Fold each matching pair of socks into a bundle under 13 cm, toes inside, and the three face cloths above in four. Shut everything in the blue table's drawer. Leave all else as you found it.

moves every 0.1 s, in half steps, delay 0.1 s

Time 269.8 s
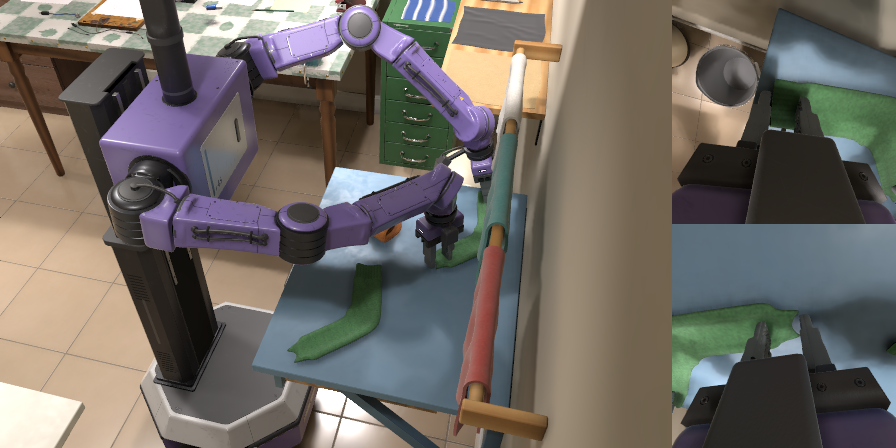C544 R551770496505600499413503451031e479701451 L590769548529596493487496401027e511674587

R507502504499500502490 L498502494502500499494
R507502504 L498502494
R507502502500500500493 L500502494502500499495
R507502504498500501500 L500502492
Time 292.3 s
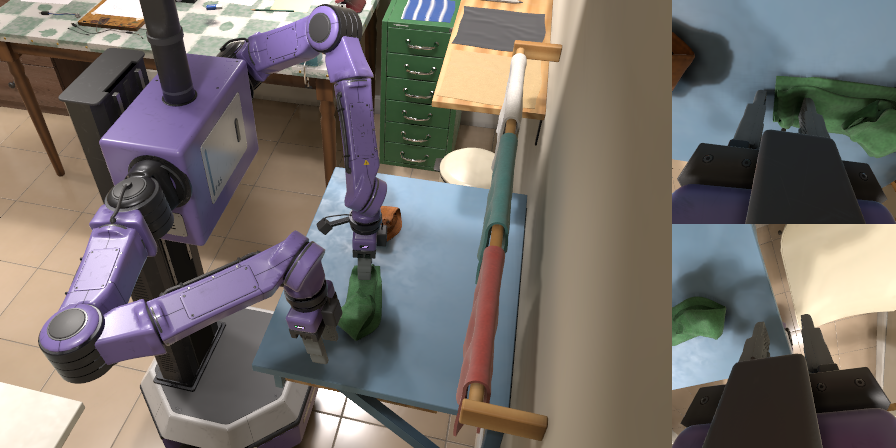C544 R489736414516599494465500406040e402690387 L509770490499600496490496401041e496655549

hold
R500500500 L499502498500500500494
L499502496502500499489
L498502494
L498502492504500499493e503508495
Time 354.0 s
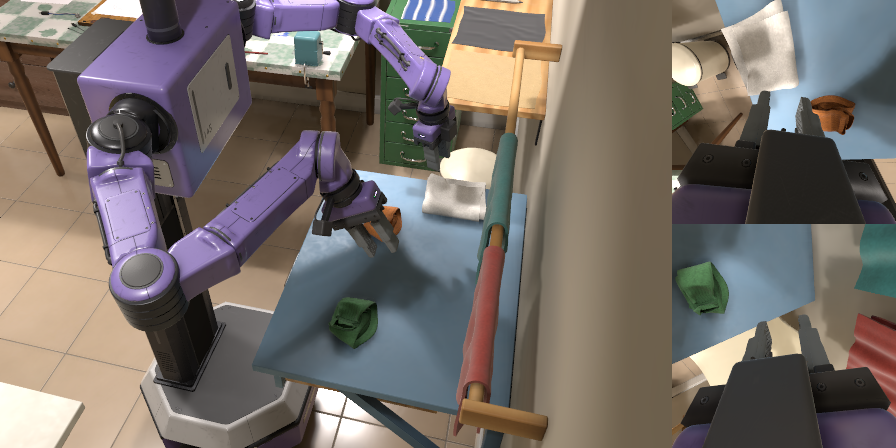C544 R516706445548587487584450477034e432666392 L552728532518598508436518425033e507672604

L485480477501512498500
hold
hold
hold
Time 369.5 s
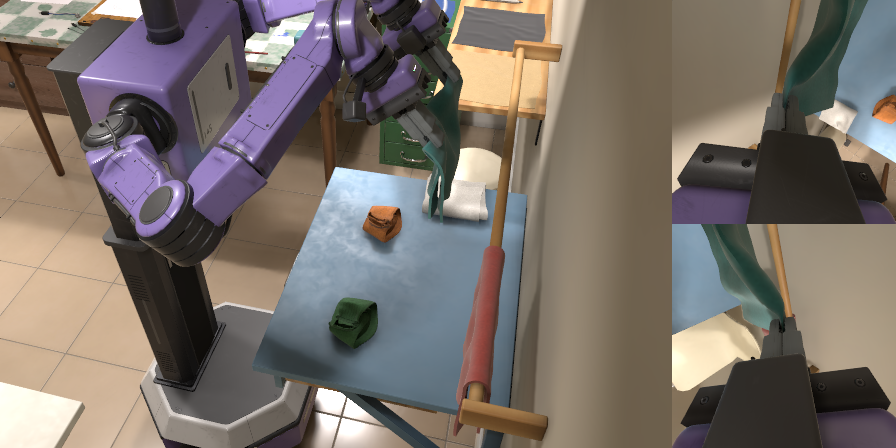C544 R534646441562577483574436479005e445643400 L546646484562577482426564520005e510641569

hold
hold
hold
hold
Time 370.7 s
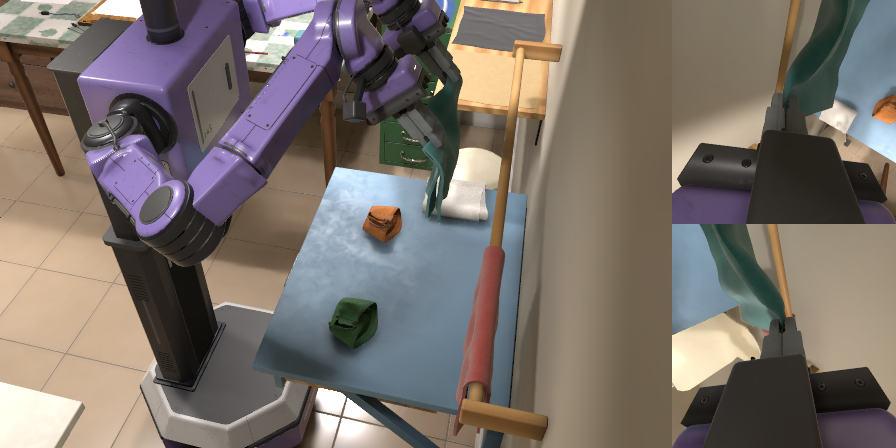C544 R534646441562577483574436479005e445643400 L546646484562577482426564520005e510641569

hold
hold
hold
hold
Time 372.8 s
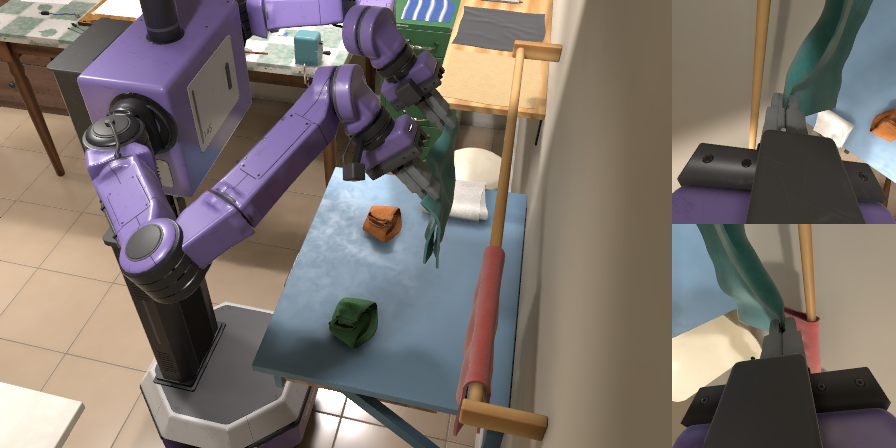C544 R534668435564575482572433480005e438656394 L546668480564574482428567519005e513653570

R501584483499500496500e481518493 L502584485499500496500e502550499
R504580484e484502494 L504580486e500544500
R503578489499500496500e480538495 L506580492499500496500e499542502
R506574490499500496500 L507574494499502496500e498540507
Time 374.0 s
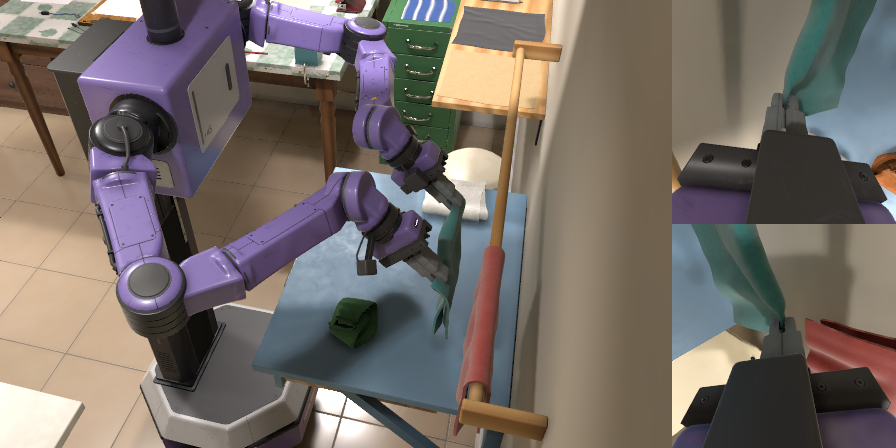C544 R540709429570569481567428481005e432672393 L553709474570569480433572518005e511673569

R535558490499500496500 L535558492e493522490
R535556490 L535556490
R535552490 L537552490
R539550489499500498500 L539550489
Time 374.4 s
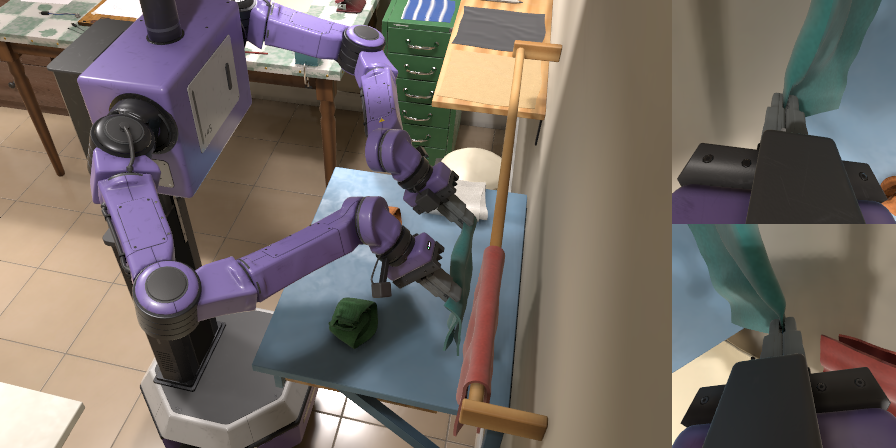C544 R547720427571568480565426482005e436676395 L560720473571567480435574518005e510677567

R540546489 L540546489
R542544488 L540544489
R537540490 L535540490
R526536495 L527536494e491516482
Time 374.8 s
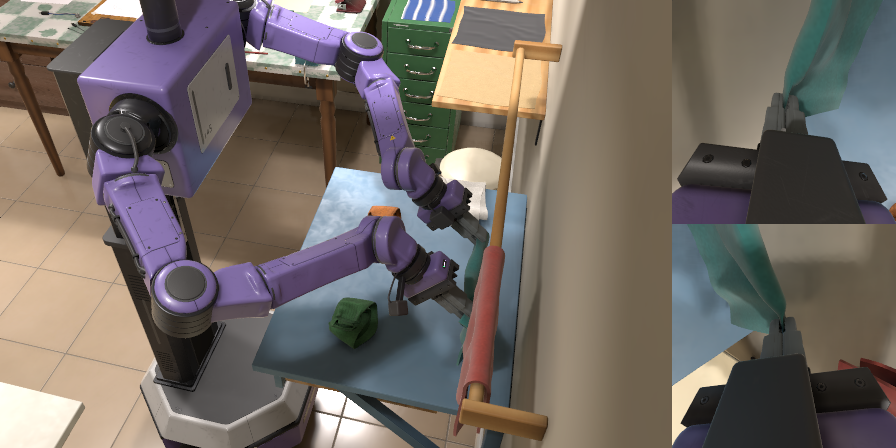C544 R554729425571567480565426482005e441679398 L567729471571567480435574518005e509679563

R510532499 L510532497
R494526502500500500500 L494528502
R481522505501500504500 L481522505501500502500
R473522508 L473522508501500504500
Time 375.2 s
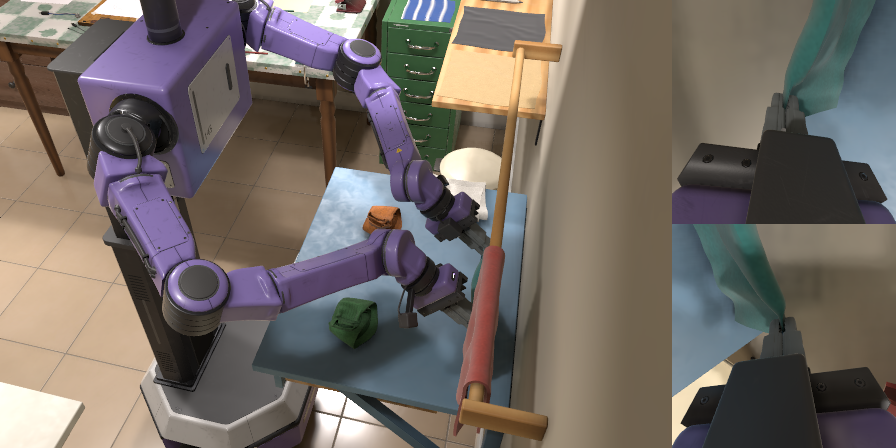C544 R557735424571567480565426482005e443682400 L570735470571567480435574518005e507682560

R469522509502500506500 L470522511502500506500
R467524509502500506500 L468524511502500508500
R465526510502500508500 L465526510502500508500e497514511
R465530510502500508500e484510496 L465528510502500508500e496518509
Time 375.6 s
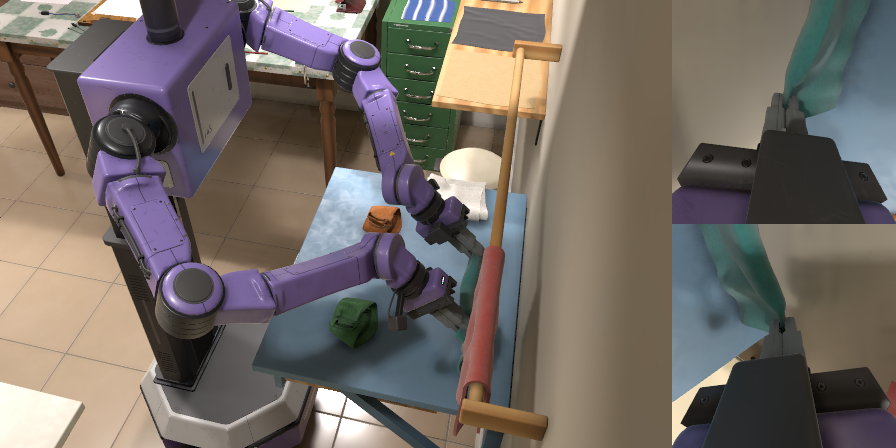C544 R552739426569570481567428481005e441682399 L565739471569570480433572518005e507683562

R463532510503500510500e484512496 L463532510503500510500
R463534510503500510500 L463534510503500510500
R461534511503500510500 L461536511503500510500
R461538511503500512500 L461536511503500510500
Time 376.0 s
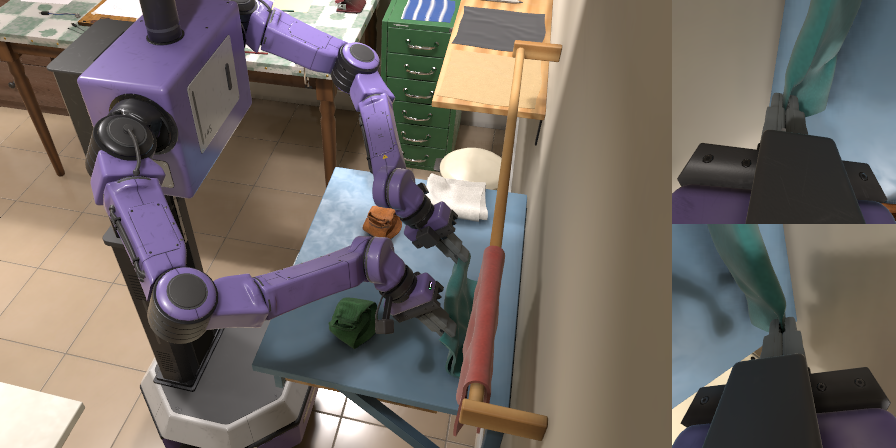C544 R545745428565573482571432480005e438684398 L558745473565573481429568519005e507686564

R461536511503500512500 L461536511503500512500
R463534510503500512500 L463534510503500512500
R465534510503500512500 L465534510503500512500e493516504
R465532510503500512500 L465532510503500512500e493518504
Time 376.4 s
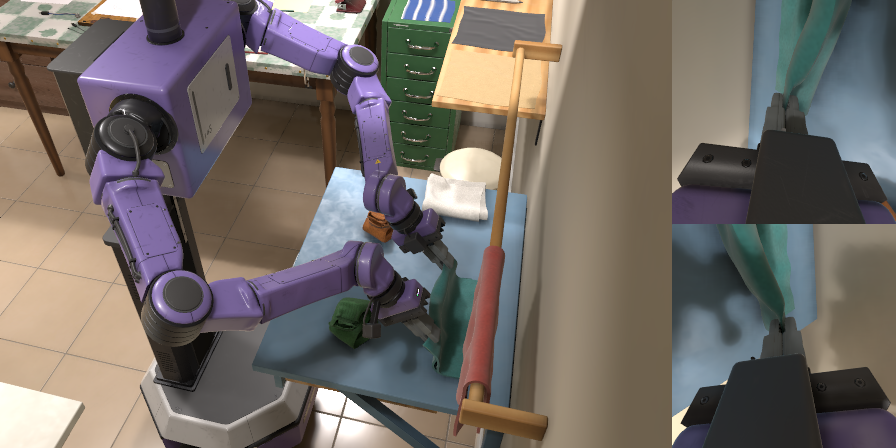C544 R538751429561578483575437479005e436684398 L551751475561578482425563520005e506688565

R468532511503500512500 L467532509503500512500
R467532509503500512500 L469530509503500512500
R469530509503500512500 L470530511503500512500
R471528508503500512500 L470530511503500512500
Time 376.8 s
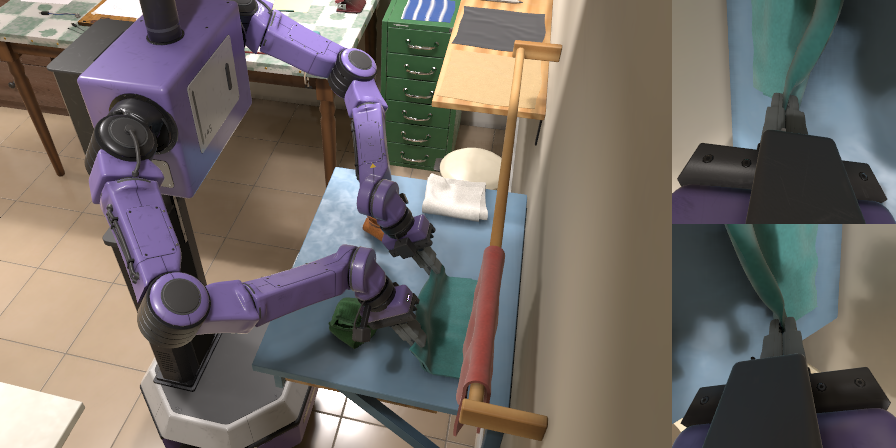C544 R532757431555582485579443478005e435685397 L545757477555582484421557522005e505691566

R471526508503500510500e490510501 L471528508503500510500
R473526508502500508500 L473526508502500508500
R473526508 L473524508502500506500e493516504
R473524508501500504500 L473524508
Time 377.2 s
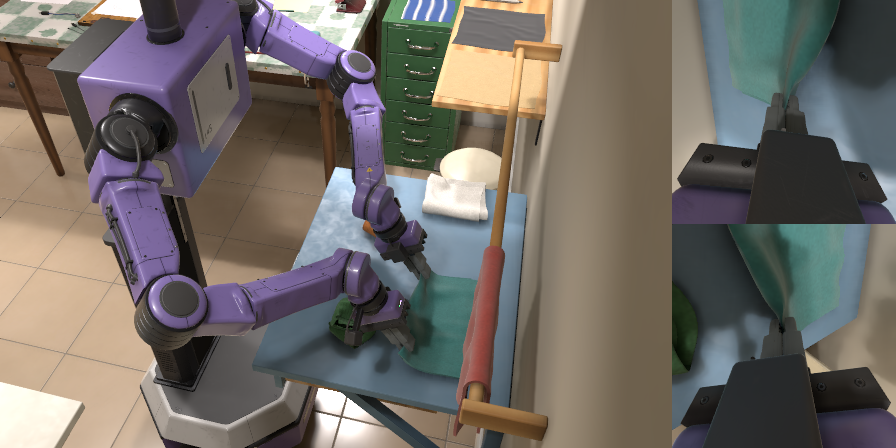C544 R527762433550585486582448477005e433686397 L540762478550585485418552522005e504692567

R473522508 L473522508
R475518507 L475520507501500502500
R479516506501500502500 L477518506
R483514507 L483514505
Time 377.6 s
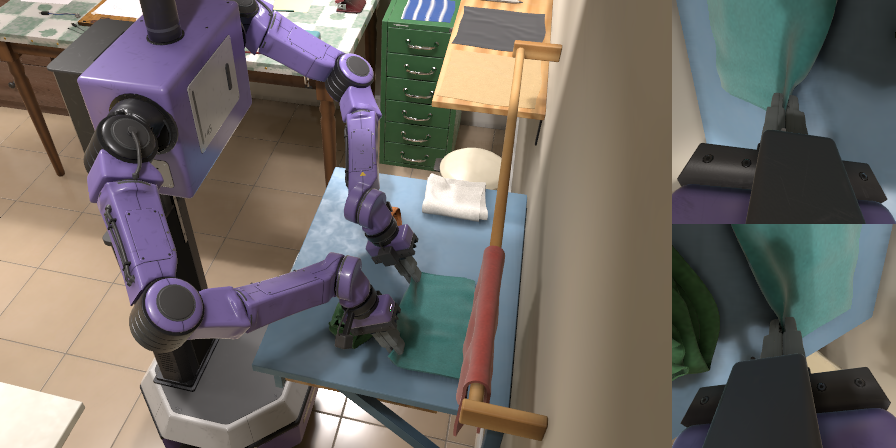C544 R523766434549586486583449477005e431687397 L536766480549586486417551523005e503695568

R489510505 L488508503501500502500
hold
R498502501
hold
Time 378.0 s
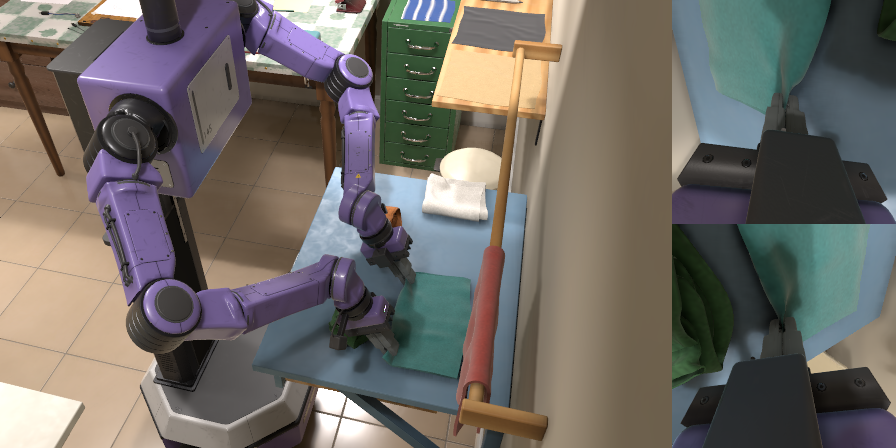C544 R520768435549586487583449477005e431688397 L533768480549586486417551523006e503695568

hold
R494500502502500508510 L496500501502500508510
R490498503504500515517 L490500503504500515516
R488496503506500521500 L488496503506500521500
R487494504506500521500 L487496504506500521500e499500496
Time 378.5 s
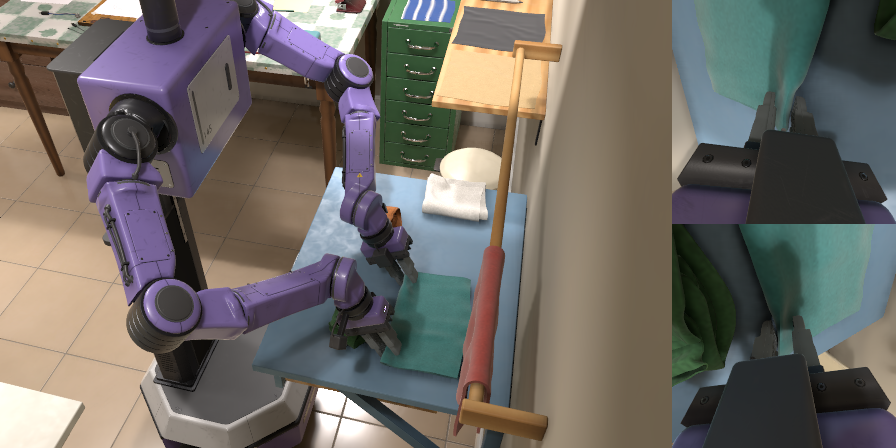C544 R519768435545588488585453476022e431687397 L532768480545588487415547523022e503695568

R483494505505500519500 L483494505505500519500
R479496506505500517500 L479496506505500517500
R477496506504500515500 L477496506504500515500
R477496506504500513500 L477496506504500513500
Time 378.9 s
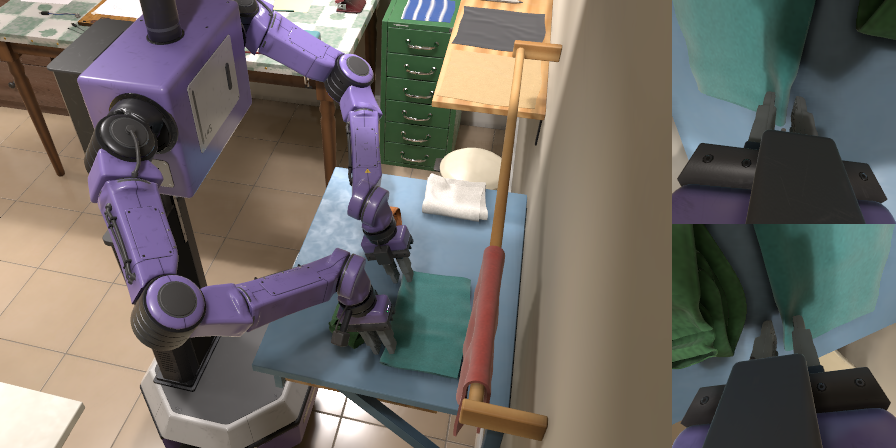C544 R516767436534593491590465475022e433685397 L529767481534593490410535525022e503695568

hold
L492498502
hold
hold
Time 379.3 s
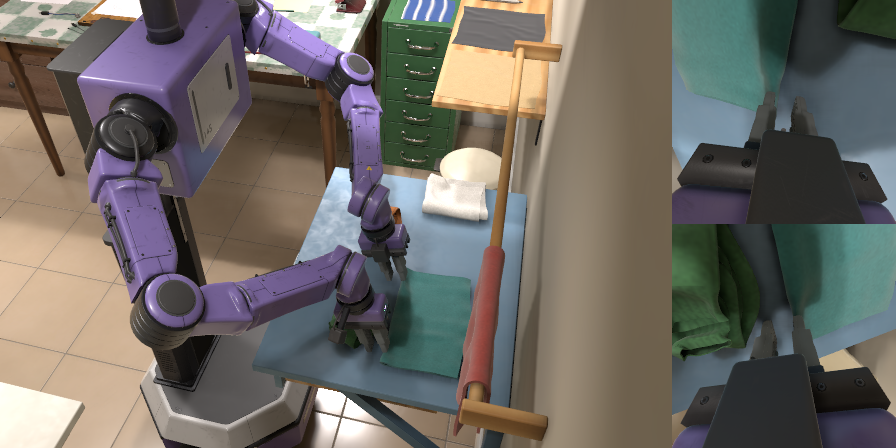C544 R513767436529595492592470474022e433684396 L526767482528595491408530525022e504694568

hold
R499482502501504502500 L501486502
R499466502501510504500e499494496 L499470504
R499448502501516504500 L499456504
R499446502502518506500 L500450506e510484512
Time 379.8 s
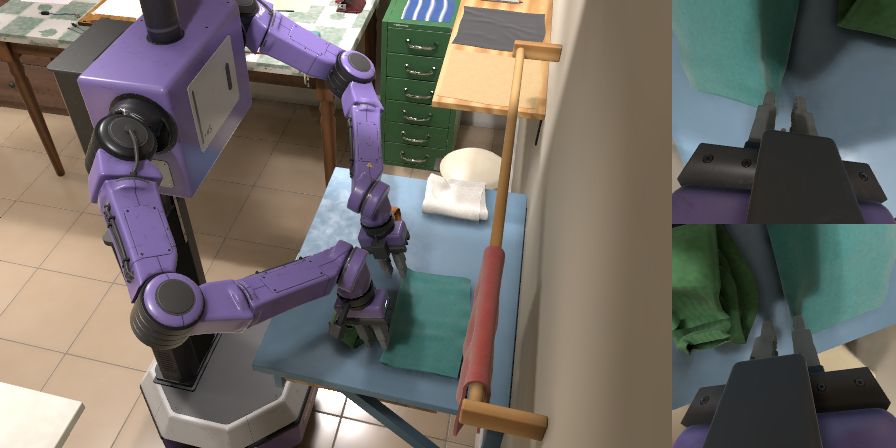C544 R513763437527596492591472471022e433684396 L526764482528595491408530525022e504693569

R499446504502520506500 L502446508e510482512
R501454504502522506500 L501446510e510480514
R502466506504524507500 L502446516e512480520
R507472509504526507503 L503446524
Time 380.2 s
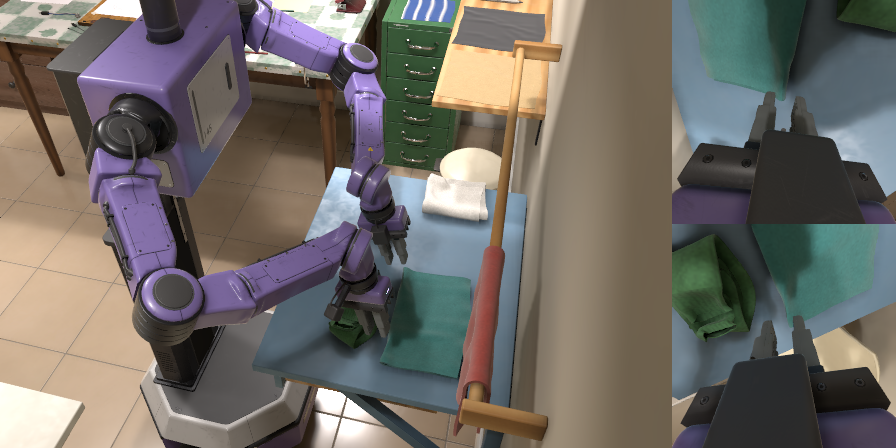C544 R513754437523597490588475459022e434681396 L526754484529595491408530525022e506690571

R512480513506528507500 L504448538499500498500
R518480520506530507500 L506448550499500496503
R523484523508532506500 L508448564501500496500e508476566
R527482528508534506503 L510448572500500494500e504476574
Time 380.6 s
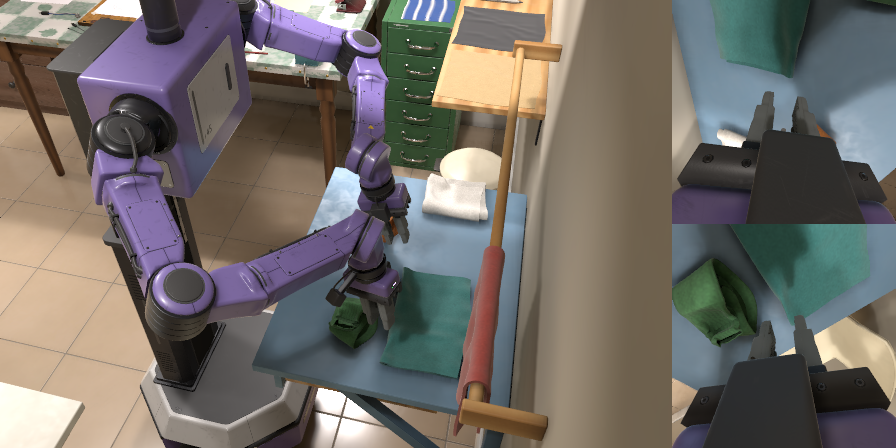C544 R515750440517598490580480443025e438680397 L527745491530595491409532525025e508685578

R531486531510536506500 L512448580500500494500e499476579
R534486534509538504503 L513450584498500494503e495472585
R535488536511540503500 L513448584498498494500e489472588
R536488538509540502500 L513450584498498492500e485470585
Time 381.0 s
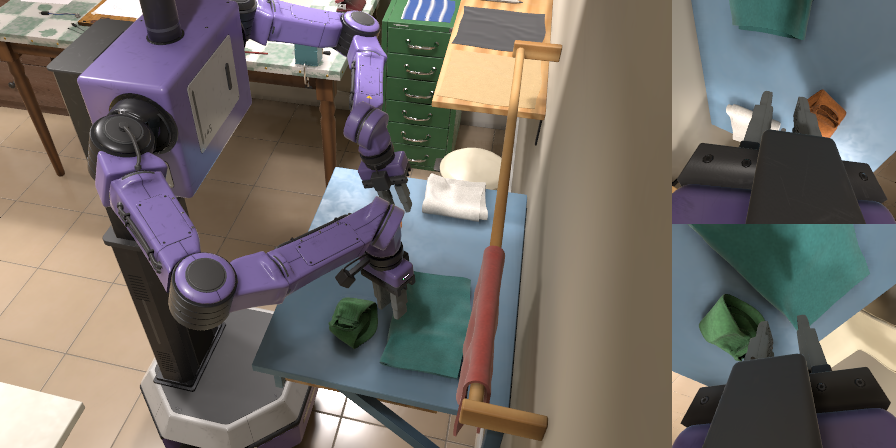C544 R521748445512599492565486426031e446679401 L529735505534594490410535525028e509681592

R537490537508538500500 L511450578500500492500e481472580
R538492539508538500504 L512450571500500492500e479472572
R536496540508538500500 L511450561500500494500e479474564
R534498538506536498500 L510450551498500494504
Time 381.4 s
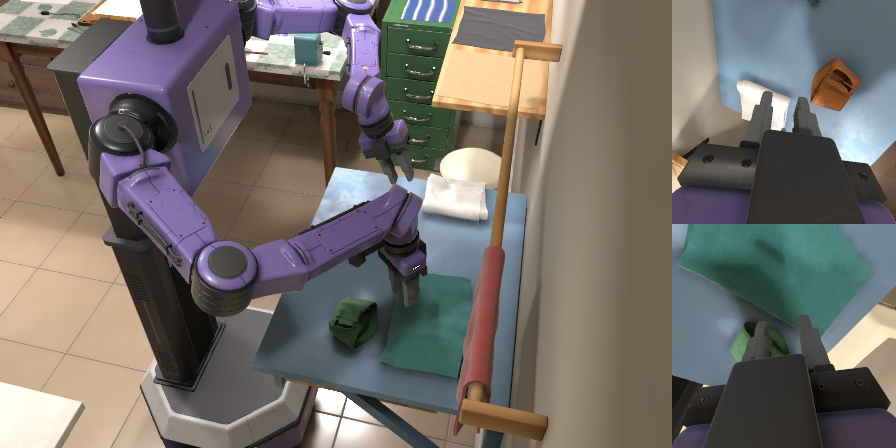C544 R528746452509599495545491411035e453679407 L531726519539591489412540524028e505676607

R534502538504536499500e534510538 L511450539498500494500
R533506543501536498503 L509450531498500492500
R534514547501536498500 L509448524498500492500
R535520550501536498500 L510446522498500492500
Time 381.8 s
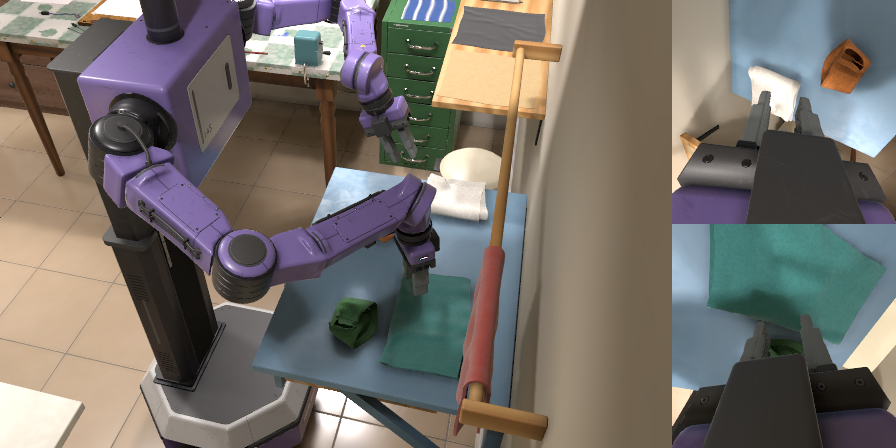C544 R534747460509600495524493403038e460680414 L533717526543590487414544524032e502671615

R538526554501538498500 L512446521498500494500
R538530556501538498500e537514566 L512446520500500494503e492482517
R538534556499536498500e535518571 L511448518500498494500e492484515
R536534554501534498503e531518572 L511450516498498492500e493486512
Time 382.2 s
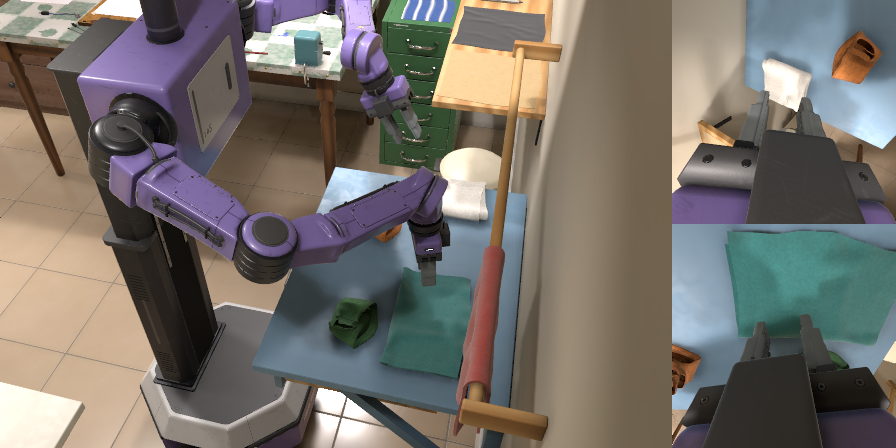C544 R541752469508599494501494400038e467682424 L535707529546588486416548524035e500667620

R533532551501532498500 L510452514498500492500
R529530546501530498500 L510456512498500494500
R523526539499526498500 L509464510499500496500
R519522532499520498500 L507472509499500496500
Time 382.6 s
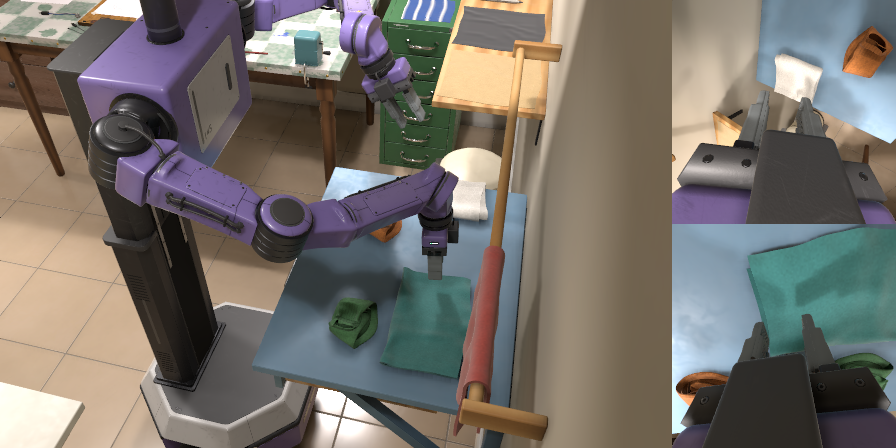C544 R547757478507599493481494402041e472684438 L537699532550585486418552523035e499664622

R514512519499512498500 L504482505
hold
R502500501
hold
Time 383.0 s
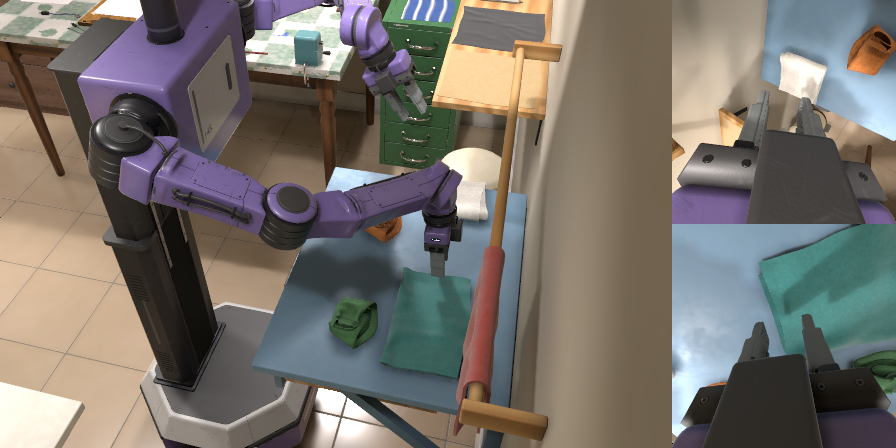C544 R549759482507599492473494404041e474685445 L537696533551585485418553522035e498662623

hold
R496510501501500502500
R494518502499500504500
R492526502
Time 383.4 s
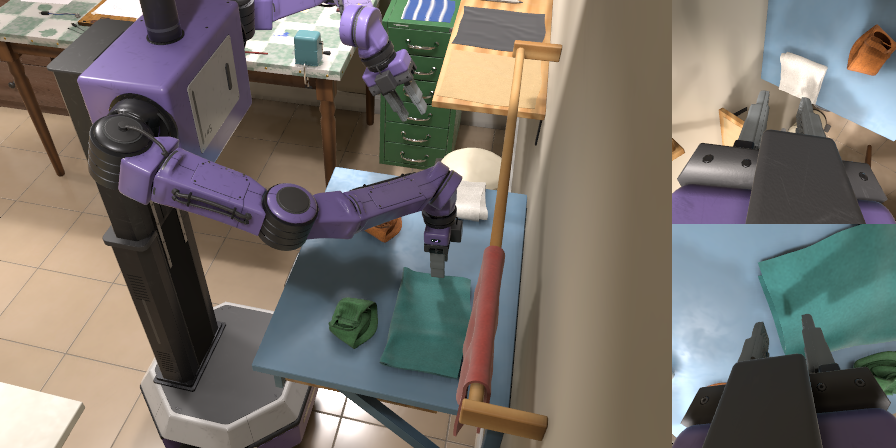C544 R548760482507599492473494404041e474685445 L537696533551585485418553522035e498662623

R492530502497500505500
R492530502499500504500
R495528504499500504500
R498524501
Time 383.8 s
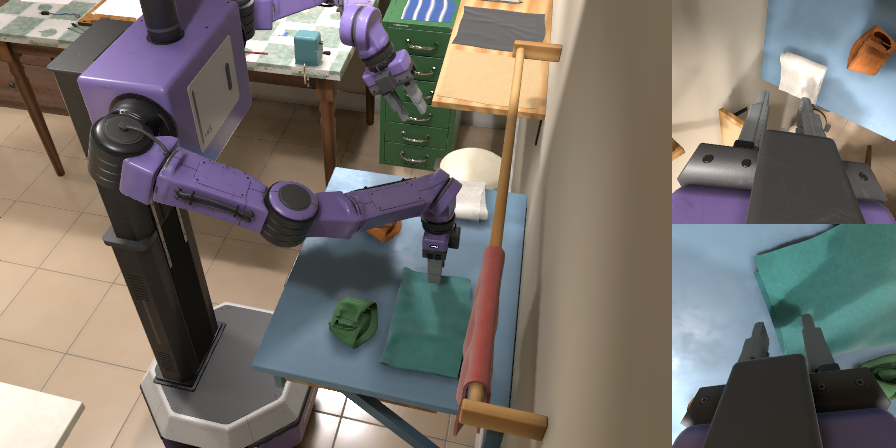C544 R547766482504600491473492404041e474686449 L537696533551585485418553522035e498662623

R499520502
R499516498
R500512500
R500508500
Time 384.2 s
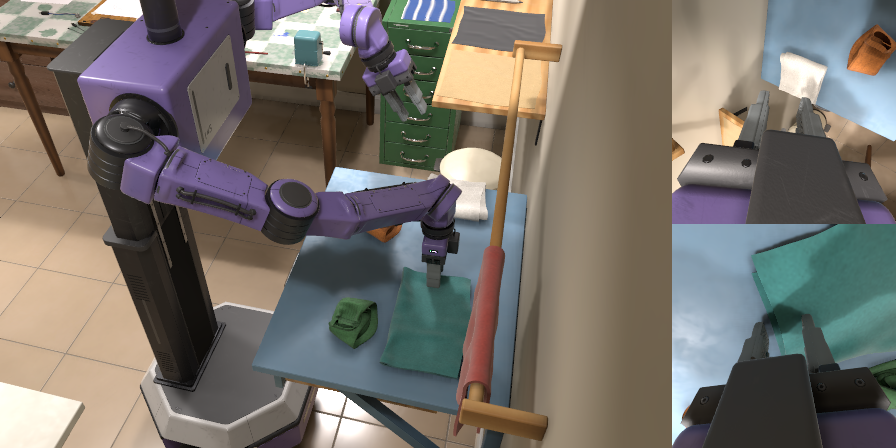C544 R547769482503600491473492404041e474688452 L537696533551585485418553522035e498662623

hold
hold
R499502498500500500496e495508497
R498502494502500499489
